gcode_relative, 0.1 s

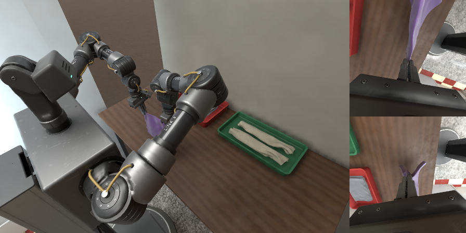R 457 8 1071, 5 0 -100, -99 -15 -5, 2. L 424 222 1072, 6 -10 -99, -99 -15 -5, 4. Base. Camera 66 -509 1755, 45 57 -68, 73 -68 -9

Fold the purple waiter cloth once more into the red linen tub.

T1 G91 G1 X-6.3 Y4.5 Z0.0 A0.1 B-0.2 C-2.8 S0.0
T2 G91 G1 X4.2 Y5.2 Z0.0 A0.0 B-0.2 C-2.8 S0.0
